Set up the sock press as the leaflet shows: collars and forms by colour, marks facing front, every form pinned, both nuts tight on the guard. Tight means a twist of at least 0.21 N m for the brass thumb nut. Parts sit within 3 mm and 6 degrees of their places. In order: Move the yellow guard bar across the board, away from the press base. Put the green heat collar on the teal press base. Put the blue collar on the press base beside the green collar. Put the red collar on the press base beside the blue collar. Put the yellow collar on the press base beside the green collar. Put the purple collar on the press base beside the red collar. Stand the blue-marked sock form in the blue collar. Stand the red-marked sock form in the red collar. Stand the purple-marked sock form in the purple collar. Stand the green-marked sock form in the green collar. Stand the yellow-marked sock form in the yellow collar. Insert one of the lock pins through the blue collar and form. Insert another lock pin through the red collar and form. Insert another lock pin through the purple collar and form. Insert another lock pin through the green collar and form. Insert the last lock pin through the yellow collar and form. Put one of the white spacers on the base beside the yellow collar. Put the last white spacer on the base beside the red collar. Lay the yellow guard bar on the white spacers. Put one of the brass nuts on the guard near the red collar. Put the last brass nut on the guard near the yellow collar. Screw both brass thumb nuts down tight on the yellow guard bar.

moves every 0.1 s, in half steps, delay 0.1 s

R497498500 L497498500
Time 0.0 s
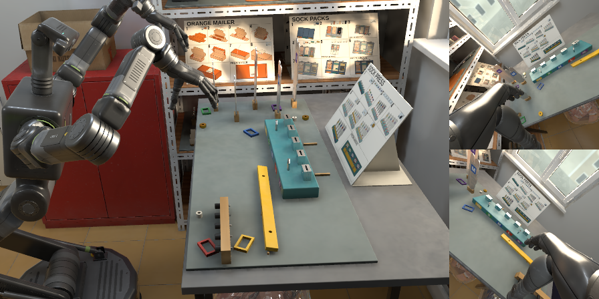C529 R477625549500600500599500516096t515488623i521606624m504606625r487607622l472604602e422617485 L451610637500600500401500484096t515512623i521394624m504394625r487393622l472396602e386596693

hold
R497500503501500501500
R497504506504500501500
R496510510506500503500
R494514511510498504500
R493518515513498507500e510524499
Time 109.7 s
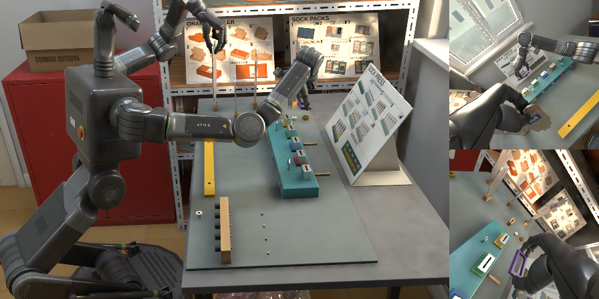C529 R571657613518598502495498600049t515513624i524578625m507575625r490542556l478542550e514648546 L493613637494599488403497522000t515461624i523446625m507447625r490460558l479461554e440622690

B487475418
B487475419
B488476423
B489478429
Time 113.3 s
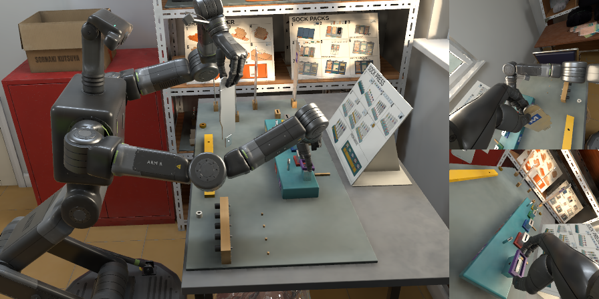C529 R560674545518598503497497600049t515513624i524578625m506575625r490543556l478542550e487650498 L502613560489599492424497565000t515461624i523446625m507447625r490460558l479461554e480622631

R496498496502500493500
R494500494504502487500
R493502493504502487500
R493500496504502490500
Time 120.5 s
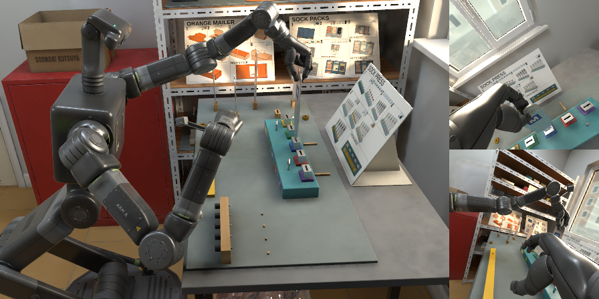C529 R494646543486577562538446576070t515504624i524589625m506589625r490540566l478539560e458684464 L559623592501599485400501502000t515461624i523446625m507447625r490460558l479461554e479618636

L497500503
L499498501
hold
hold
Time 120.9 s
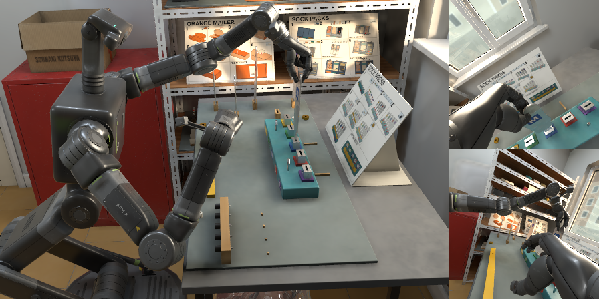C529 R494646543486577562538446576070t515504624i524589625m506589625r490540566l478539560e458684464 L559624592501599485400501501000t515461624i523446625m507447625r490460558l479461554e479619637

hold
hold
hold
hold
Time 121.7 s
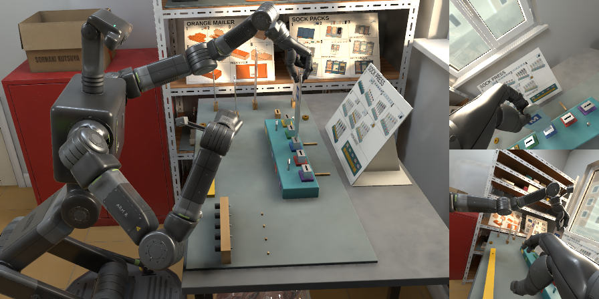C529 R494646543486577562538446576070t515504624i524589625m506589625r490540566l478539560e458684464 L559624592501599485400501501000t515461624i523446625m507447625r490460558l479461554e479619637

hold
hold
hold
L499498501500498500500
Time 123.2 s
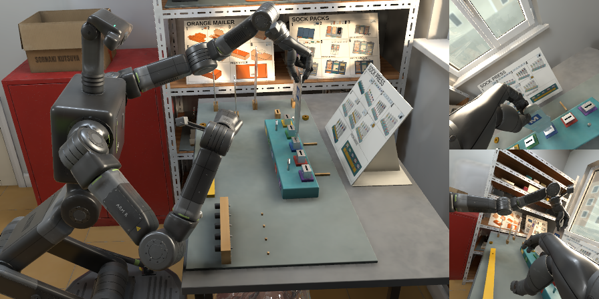C529 R494646543486577562538446576070t515504624i524589625m506589625r490540566l478539560e458684464 L560624592501599485400501501000t515461624i523446625m507447625r490460558l479461554e479619637

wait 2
L496498501500500497500
L493498501
L491500503500500497500
L494502503
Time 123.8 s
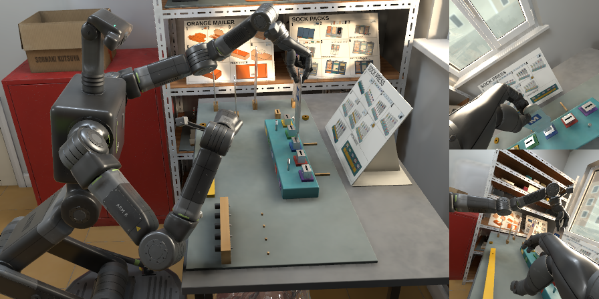C529 R494646543486577562538446576070t515504624i524589625m506589625r490540566l478539560e458684464 L559625592502599485400502501000t515461624i523446625m507447625r490460558l479461554e479620637

L497506503
L499508501
hold
hold
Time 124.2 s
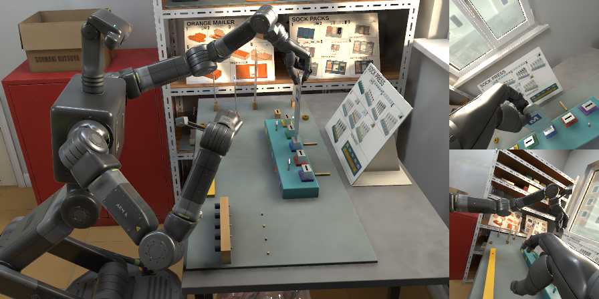C529 R494646543486577562538446576070t515504624i524589625m506589625r490540566l478539560e458684464 L559626592502599485400502501000t515461624i523446625m507447625r490460558l479461554e479621639

hold
L496500501
L497504503e497502506
L497512503e498506507
L499516501e498510507
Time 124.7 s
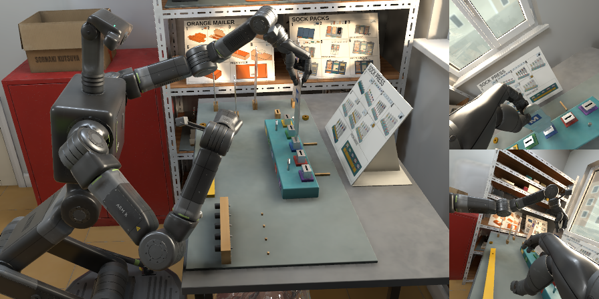C529 R494646543486577562538446576070t515504624i524589625m506589625r490540566l478539560e458684464 L559627592502599485400502501000t515461624i523446625m507447625r490460558l479461554e479622639

L497520500e500512508
L497520500e500512508
L497518503e500512508
L496516501e501516504
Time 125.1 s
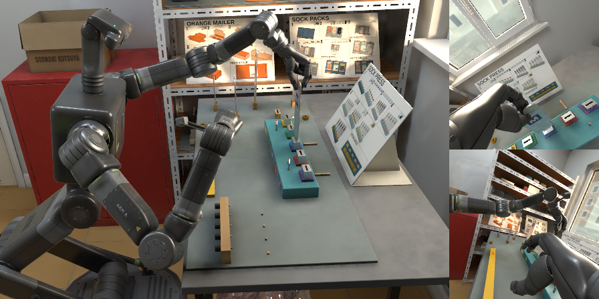C529 R494646543486577562538446576070t515504624i524589625m506589625r490540566l478539560e458684464 L559631592502599485400502501000t515461624i523446625m507447625r490460558l479461554e479623641

L499512501500500497500
L499506501500500494500
L499502501
hold
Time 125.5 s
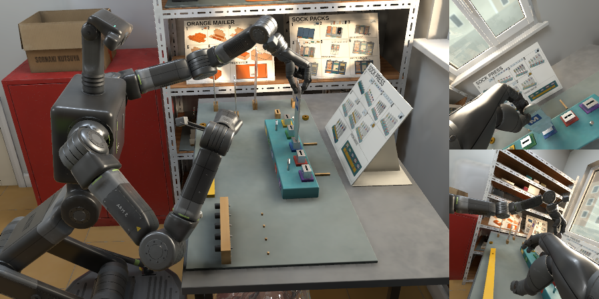C529 R494646543486577562538446576070t515504624i524589625m506589625r490540566l478539560e459684464 L559634592504599485400504501000t515461624i523446625m507447625r490460558l479461554e479626643

hold
L499500501
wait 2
L496500501
hold
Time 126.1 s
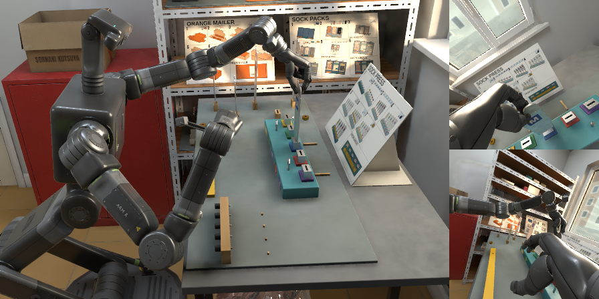C529 R494646543486577562538446576070t515504624i524589625m506589625r490540566l478539560e459684464 L559634592505599485400505501000t515461624i523446625m507447625r490460558l479461554e479626643

hold
hold
L496500501
hold
L494500503
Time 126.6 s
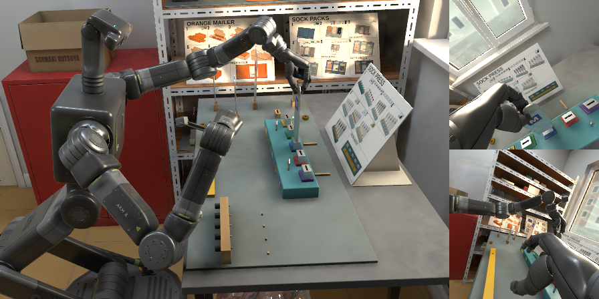C529 R494646543486577562538446576070t515504624i524589625m506589625r490540566l478539560e459684464 L559634592505599485400505501000t515461624i523446625m507447625r490460558l479461554e479626643

hold
hold
hold
R488482479503506503500 L499500501t501489496i499505498m499505497l500501500
R477464456506512506500 L499500501500502500500t500496499i500502499m500502499l500501500
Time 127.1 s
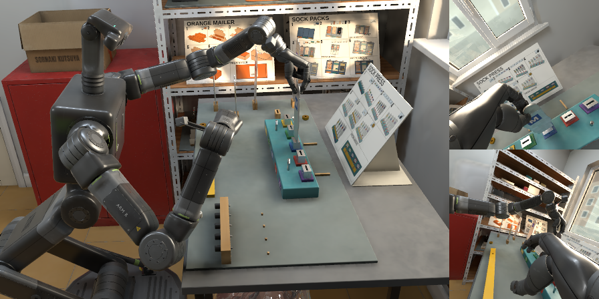C529 R494646543486577562538446575070t515504624i524589625m506589625r490540566l478539560e459684464 L558634592505599485400505501000t515461624i523446625m507447625r490460558l479461554e478627643

R464446432510518507500 Lt500501500i500499500m500499500l500499500
R460440424513520507500 Lt500502500i500499500m500499500l500499500
R463444430511520509500 Lt500502500i500498500m500498500
R471456447508514506500 Lt500502500i500498500m500498500
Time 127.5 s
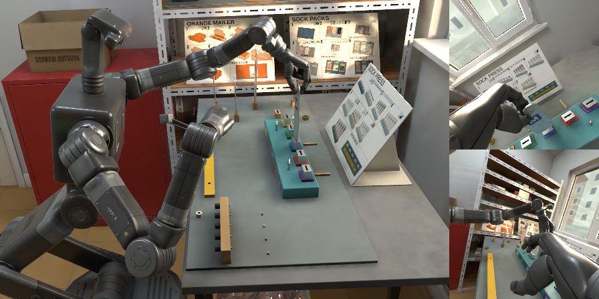C529 R488637531490572569549443567070t515504624i524589625m506589625r490540566l478539560e453682456 L559634592504599485400505501003t515463624i523445625m507446625r490459558l479461554e478627643

R482474473504508504500 Lt500505500i500494500m500493500r500500501l501500501
L497492503t500510500i500489500m500488500r500500502l500500502
L497468506t500510500i500490500m499489500
L497440508m499493500r499499504l500500502
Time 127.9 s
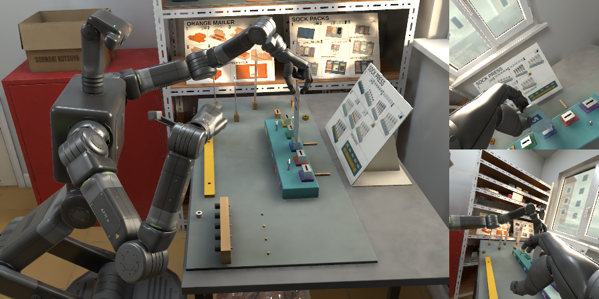C529 R486632525492570571554443562070t515504624i524589625m506589625r490540566l478539560e448680451 L559634592504599485400505501018t515470624i524436625m507436625r491459560l479461555e478627643

L497418511r500500504
L493418513i500499500l501500502
L481434512502506493500r500500502
R499498501 L469458511502514484500r500500502l500500502
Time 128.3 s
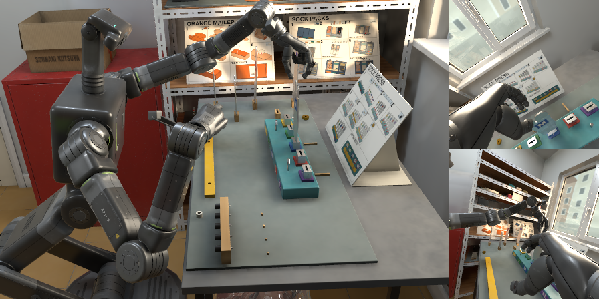C529 R486632525492570571553443562070t515504624i524589625m506589625r490540566l478539560e448680452 L558620594505599485400505501027t515475624i524432625m507432625r490459564l479461557e478619640

L449500508503524475500
L433532506505532468500e473572601
L422556503506538460500l500500501
L414562500506544458500
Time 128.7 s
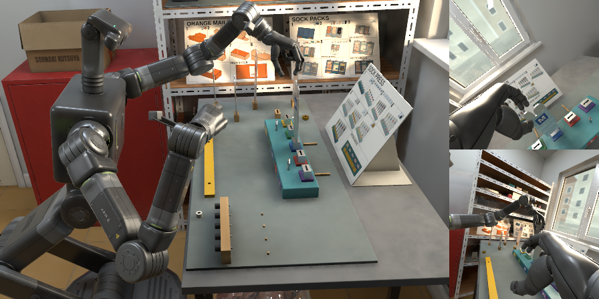C529 R486632526492570571553443562070t515504624i524589625m506589625r490540566l478539560e448680452 L549621595520597486404522518028t515475624i524432625m507432625r490459565l478461559e475624651

L408570500506546458500
L411568500508546459500
L412570502508546459500
L411570500506546458500
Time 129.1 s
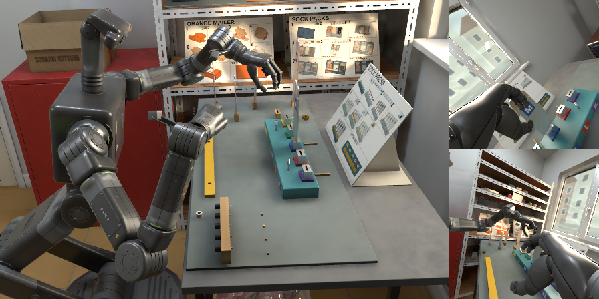C529 R486632526492570571553443562070t515504624i524589625m506589625r490540566l478539560e448680452 L534633595542589482423545545028t515475624i524432625m507432625r490459566l478461559e464642671

L409570502506546458500e398562576
L411568500506546458500e390546573
L412570502508546456500e384530568
L414570500506546458500e385512562
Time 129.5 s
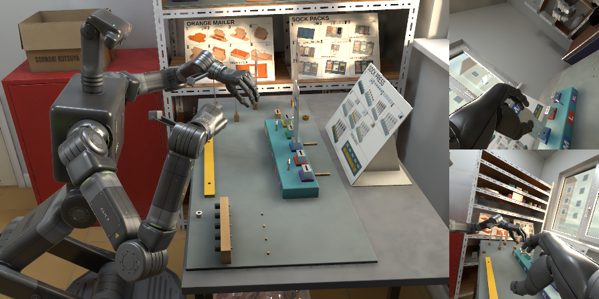C529 R486632526492570571553443562070t515504624i524589625m506589625r490540566l478539560e448680452 L518645595558576471454560566028t515475624i524432625m507432625r490459566l478461559e446654685

L429558502505538465500
L449542502503528475500
L467528501502518482500
L472524500503516486500
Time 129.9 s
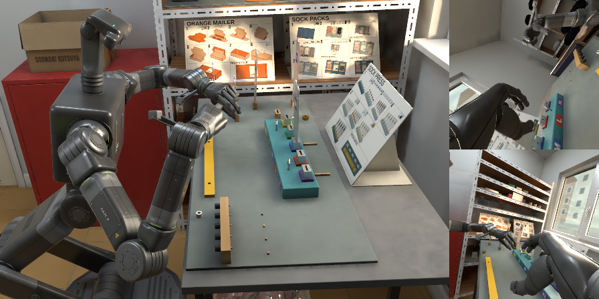C529 R486632526492570571553443562070t515504624i524589625m506589625r490540566l478539560e448680452 L506655595566564460484564575028t515475624i524432625m507432625r490459566l478461559e429654694

L472522500502516487500
L470520501502516487500
L470524501502514484500
L469524500503516483500
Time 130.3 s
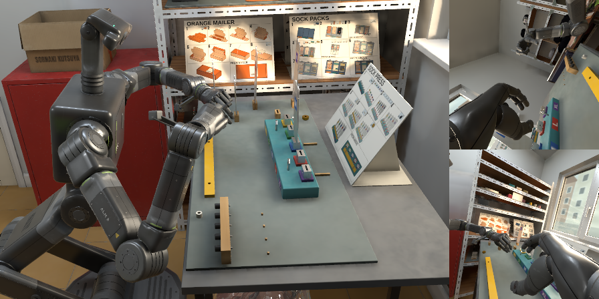C529 R486632526492570571553443562070t515504624i524589625m506589625r490540566l478539560e448680452 L501659595567558454497564577028t515475624i524432625m507432625r490459566l478461559e423651697

L467526498503518483500
L466526500503518483500
L467526501503518480500
L459534501505522476500
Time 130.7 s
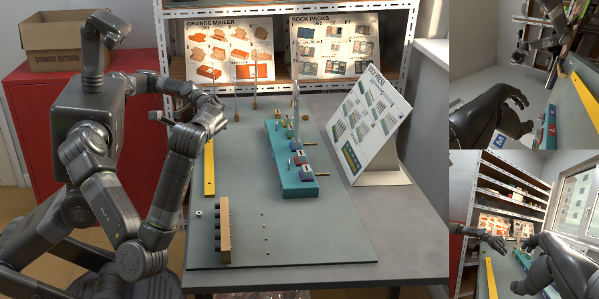C529 R486632526492570571553443562070t515504624i524589625m506589625r490540566l478539560e448680452 L495664595568552448512562577028t515475624i524432625m507432625r490459566l478461559e417660696

L445546501505530470500
L441550502505532468500
L446542502505530470500e456552478
L463530502503520480500
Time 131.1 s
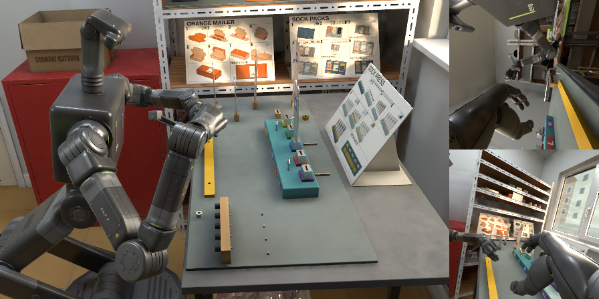C529 R486632526492570571553443562070t515504624i524589625m506589625r490540566l478539560e448680452 L486672594566541437537556574028t515475624i524432625m507432625r490459566l478461559e408674692

L482514501503510492500
hold
hold
hold
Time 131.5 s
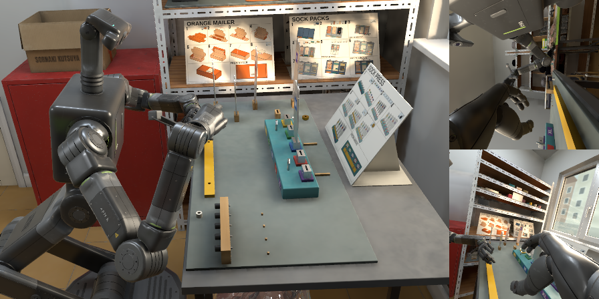C529 R486632526492570571553443562070t515504624i524589625m506589625r490540566l478539560e448680452 L482675595564538433545552572028t515475624i524432625m507432625r490459566l478461559e404677691

hold
L500500497
R500498500 L503502497
hold
hold
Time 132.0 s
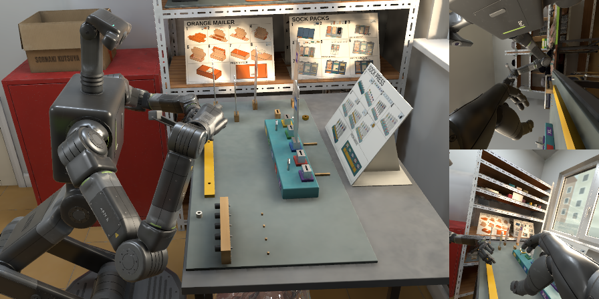C529 R486632526492570571553443562070t515504624i524589625m506589625r490540566l478539560e448680452 L483675594564538433545552572028t515475624i524432625m507432625r490459566l478461559e405678690

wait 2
Le496524487
Le491550470
L499498499e488570453
Le489572446
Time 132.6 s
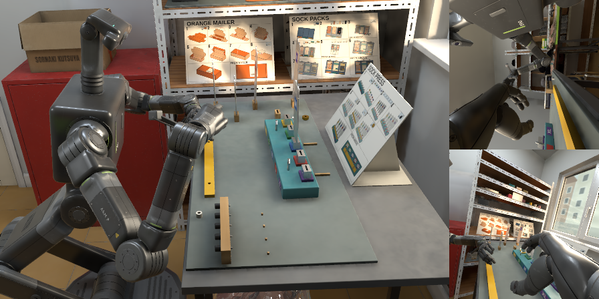C529 R486632526492570571553443562070t515504624i524589625m506589625r490540566l478539560e449680452 L483675594564538433545552572028t515475624i524432625m507432625r490459566l478461559e404682688

Le492574438
Le495574432
Le500574422
Le504570415
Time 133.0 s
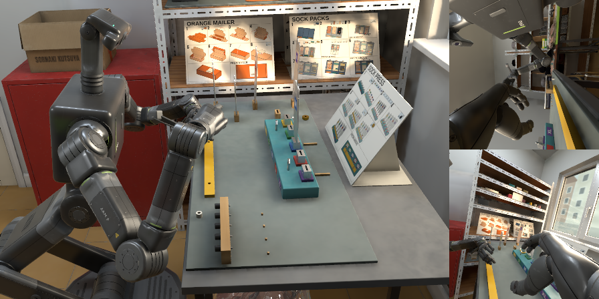C529 R486632526492570571553443562070t515504624i524589625m506589625r490540566l478539560e448680452 L483675594564538433545552572028t515475624i524432625m507432625r490459566l478461559e402696677

Le508566408
Le514560403
Le518554398
Le520540414
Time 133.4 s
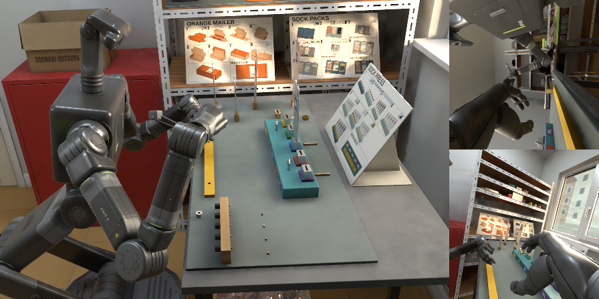C529 R486632526492570571553443562070t515504624i524589625m506589625r490540566l478539560e448680452 L483675594564538433545552572028t515475624i524432625m507432625r490459566l478461559e403708660

hold
L499498501
hold
hold
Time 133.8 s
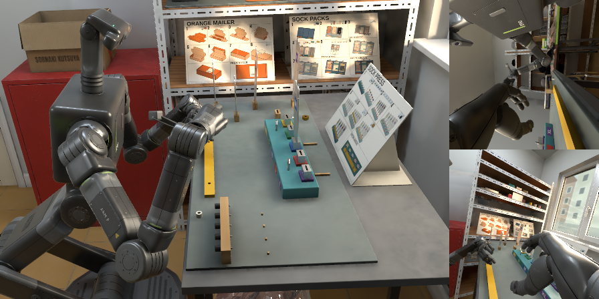C529 R486632525492570571553443562070t515504624i524589625m506589625r490540566l478539560e448680452 L483675594564538433545552572028t515475624i524432625m507432625r490459566l478461559e406714649

hold
R497496500 L499496501
R497482500e492482494 L497484500500500497500e497482508
R494464500500500497500e483456488 L497464500e496460515
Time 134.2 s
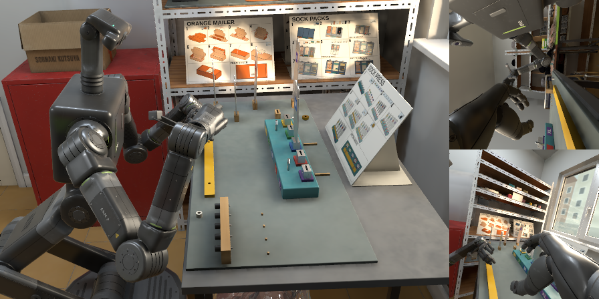C529 R486632526492570571553443562070t515504624i524589625m506589625r490540566l478539560e448680452 L483675594564538433545552572028t515475624i524432625m507432625r490459566l478461559e406714649

R494444500e480436486 L496446501e495440521
R494438500e483430488 L496438501e500436520
R499442501e486434491 L499442501e500440514
R500450503e485442496 L500450500e497444508
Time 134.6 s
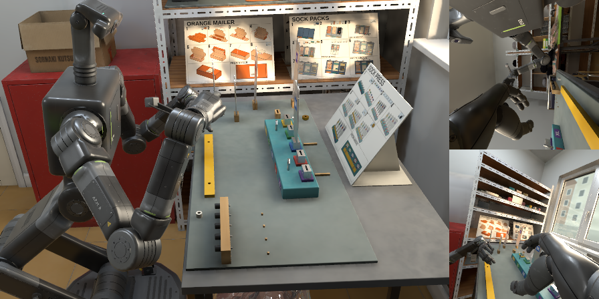C529 R485622525493570571553442562070t515504624i524589625m506589625r490540566l478539560e446670449 L482665594564537433546552573028t515475624i524432625m507432625r490459566l478461559e405705653

R503458503e484448498 L501458501e494446506
R503460500e484450498 L501462501e491446503
R503472500500500503500e479458498 L501472501e487452501
R503490500e483478497 L500490500500500503500
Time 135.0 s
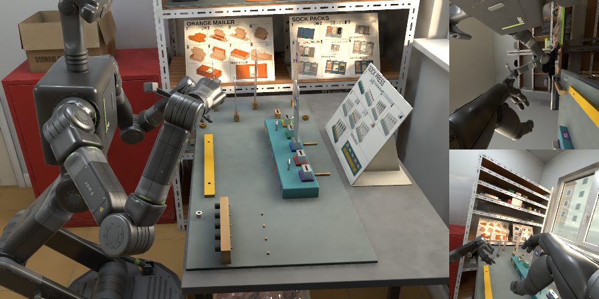C529 R485614525492570571553442562070t515504624i524589625m506589625r490540566l478539560e443659449 L483657594564537433546552572028t515475624i524432625m507432625r490459566l478461559e404694654

hold
hold
hold
hold
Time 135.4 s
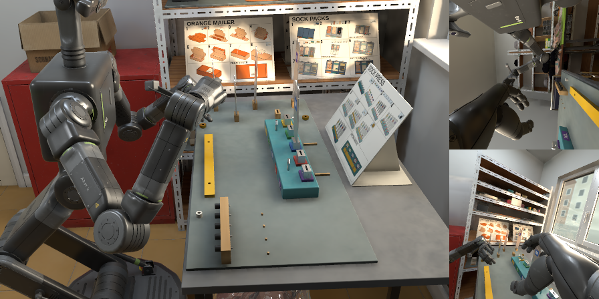C529 R486614525491570571553443562070t515504624i524589625m506589625r490540566l478539560e441657449 L483657594564538433545552572028t515475624i524432625m507432625r490459566l478461559e403691654

hold
B501505507
B503514520
B505526538
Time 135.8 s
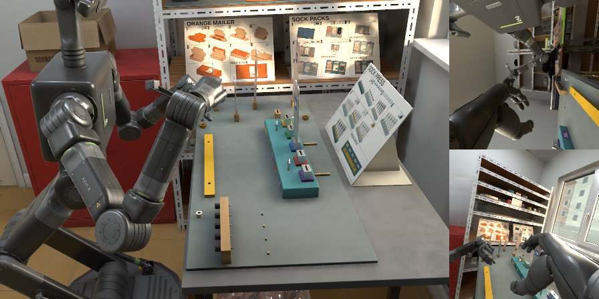C529 R486614527491570571553443563070t515504624i524589625m506589625r490540566l478539560e442656449 L482656595565538434544552573028t515475624i524432625m507432625r490459566l478461559e403691655

B507536553
B508544564
B509549570
B509550572
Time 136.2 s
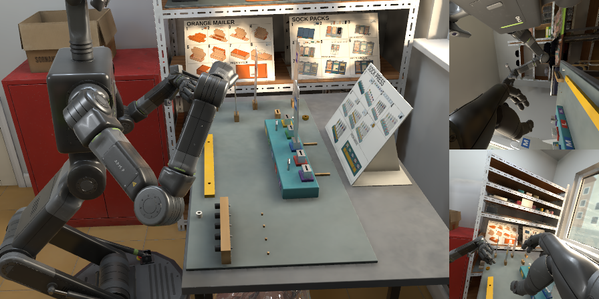C529 R492614559480570568542443571070t515504624i524589625m506589625r490540566l478539560e459656471 L478657626574538445532552579028t515475624i524432625m507432625r490459566l478461559e391691669

L497496497 B509548570
B507542561
B506534549
B504523533
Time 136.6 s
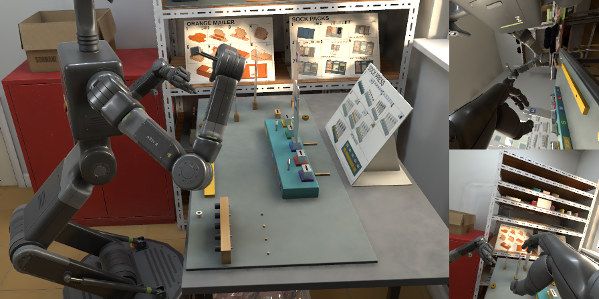C529 R493614598467570563528443577070t515504624i524589625m506589625r490540566l478539560e477656506 L466657661583538459517552583028t515475624i524432625m507432625r490459566l478461559e373691687

B502510515
hold
hold
R512504521497510506500t500505500i500495500m500495500 B500501501
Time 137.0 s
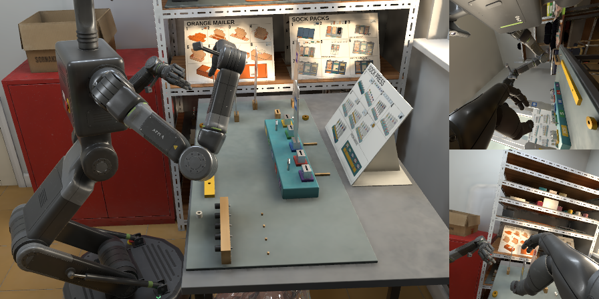C529 R492613606465570562525443578070t515504624i524589625m506589625r490540566l478539560e481657517 L462657668585538463513552584028t515475624i524432625m507432625r490459566l478461559e366691692

R522508560494522511500t500511500i500490500m500489500
R538512597491536520500t500512500i500488500m500488500
R549514611490544524500t500511500i500488500m500488500
R559518618490550527500t500510500i500489500m500489500e543480567
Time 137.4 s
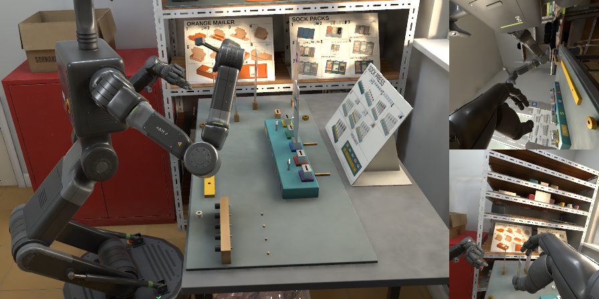C529 R497616617468570564541449576048t515515624i524578625m506578625r490540566l478539560e483655520 L462656668585538463513552584028t515475624i524432625m507432625r490459566l478461559e365691692

R561518620490552527500t500509500i500495500m500495500e544484588
R559518624487554527500t500502500i500496500m500496500e542484607
R559518627487554527500t500503500
R558518628487554527500t500503499i500496499m500496499r500500499l500500499
